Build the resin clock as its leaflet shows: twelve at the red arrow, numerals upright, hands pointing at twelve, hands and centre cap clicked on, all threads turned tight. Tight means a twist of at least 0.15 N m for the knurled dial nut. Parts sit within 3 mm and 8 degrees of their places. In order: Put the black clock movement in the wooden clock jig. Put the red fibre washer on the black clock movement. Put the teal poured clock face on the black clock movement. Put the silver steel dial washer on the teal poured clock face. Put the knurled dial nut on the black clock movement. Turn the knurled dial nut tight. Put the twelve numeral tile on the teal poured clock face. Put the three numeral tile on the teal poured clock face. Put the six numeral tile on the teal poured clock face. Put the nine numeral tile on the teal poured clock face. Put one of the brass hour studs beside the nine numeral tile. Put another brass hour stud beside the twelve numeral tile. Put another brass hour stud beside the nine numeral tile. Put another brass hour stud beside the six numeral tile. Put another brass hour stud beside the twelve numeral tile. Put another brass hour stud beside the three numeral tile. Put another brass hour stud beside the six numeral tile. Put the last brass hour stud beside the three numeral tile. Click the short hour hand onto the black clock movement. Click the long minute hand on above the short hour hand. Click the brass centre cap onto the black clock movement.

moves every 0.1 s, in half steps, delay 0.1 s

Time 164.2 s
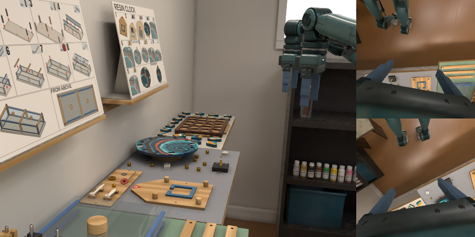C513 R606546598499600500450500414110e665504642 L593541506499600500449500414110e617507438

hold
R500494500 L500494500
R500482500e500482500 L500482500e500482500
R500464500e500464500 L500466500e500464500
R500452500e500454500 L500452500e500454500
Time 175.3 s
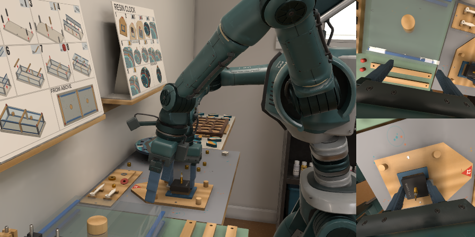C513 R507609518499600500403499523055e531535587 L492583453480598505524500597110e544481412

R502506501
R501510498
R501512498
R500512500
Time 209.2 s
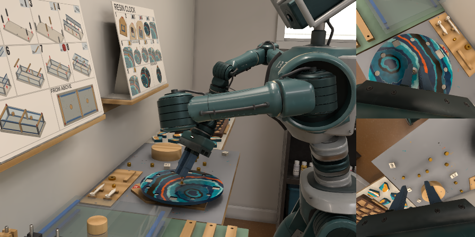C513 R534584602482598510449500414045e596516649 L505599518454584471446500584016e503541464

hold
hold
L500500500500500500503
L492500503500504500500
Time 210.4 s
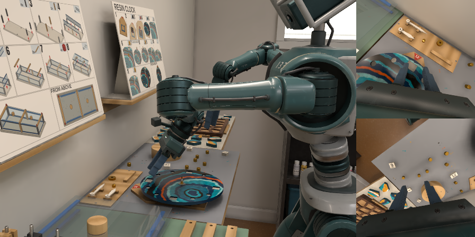C513 R534584602482598510449500414045e596516649 L479601529442581494490501599037e502533462

L388510551502544505500
L398512548503526504500
L416516539503512504500
L446520527
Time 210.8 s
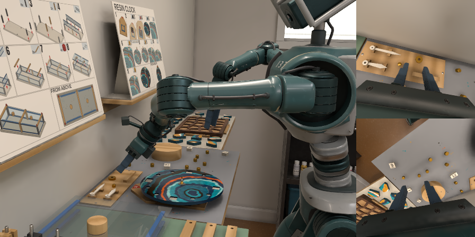C513 R534584602482598510449500414045e596516649 L455603540440579512521501598037e502533464

L476524513
L494518504
L499510502
hold
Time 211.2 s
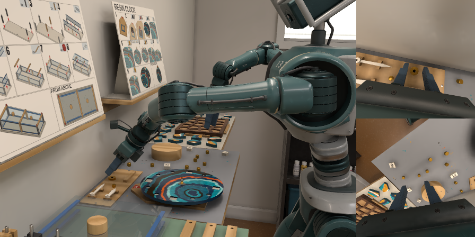C513 R534584602482598510449500414045e596516649 L448607543440578514523501597037e503537469

L500500500
hold
hold
L500508500498498499500
L501518498
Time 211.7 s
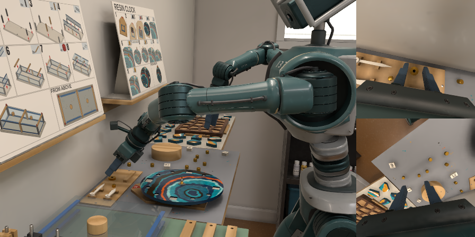C513 R534584602482598510449500414045e596516649 L448608543440579513522501597037e503538470

L503522499
L500520500
hold
hold
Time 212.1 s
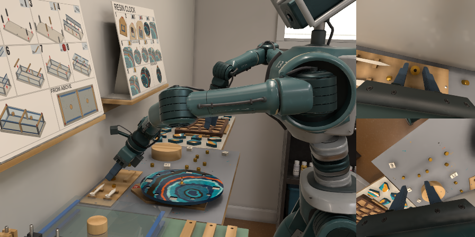C513 R534584602482598510449500414045e596516649 L448611543440579513522501598037e503540470

L500500500
L500500500500500500474
hold
hold
hold
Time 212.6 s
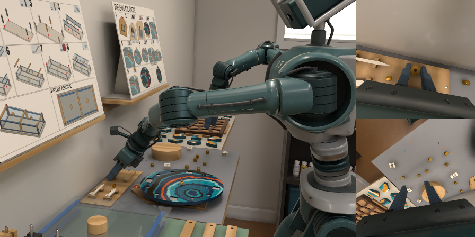C513 R534584602482598510449500414045e596516649 L448612543440579513522501598025e503540471

hold
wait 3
Le498484508
L502500501e497462519
Le498454526
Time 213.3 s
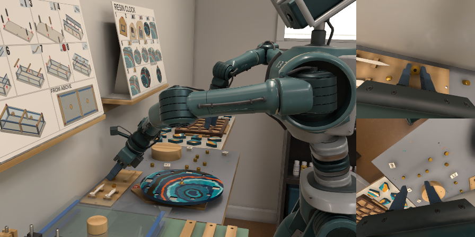C513 R534584602482598510449500414045e596516649 L448611543440579513522501598024e503536472

Le501454525
L501502498e502456528
Le506456532
L501502498e509456536
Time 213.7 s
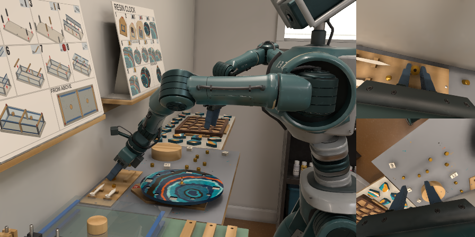C513 R534584602482598510449500414045e596516649 L448611544439578513522501597024e503529477

L501500498e510462534
L504488497e504476511
L512476495501498498500
L536466482501492498500
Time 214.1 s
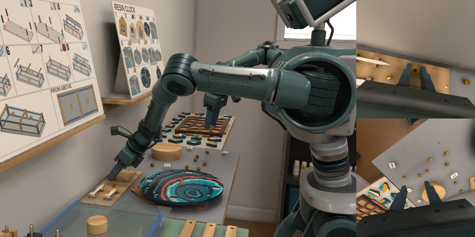C513 R534584602482598510449500414045e596516649 L448611543439579513522501597024e505522482

L565462472498486499500
L592462463498480499500e507442481
L601464458500474500500e510446489
L590472458500454500500e511464510
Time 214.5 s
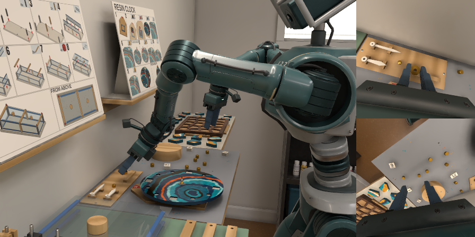C513 R534584602482598510449500414045e596516649 L464602537439579506511501599024e506509477

L575480461498436499500
L569486465498426499500
L570490468498424499500
L572490467498422499500
